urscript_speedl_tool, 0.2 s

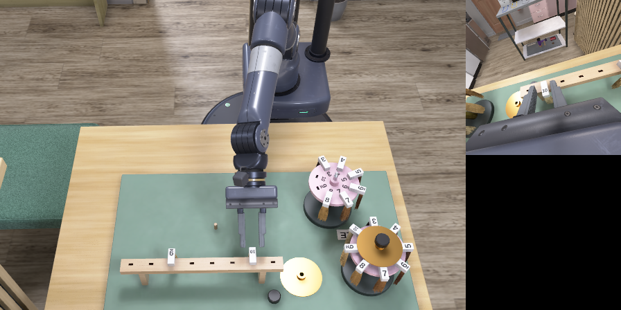R 42 1010 522, 2 56 -83, -100 0 -2, 30. Base. Camera 1144, 0 80 60, 100 0 0

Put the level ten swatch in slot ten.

speedl(in_tool([-0.008, 0.000, 0.007, -0.01, -0.01, 0.01]), a=5)
rq_move(186)
set_base([0.000, 0.000, 0.00])
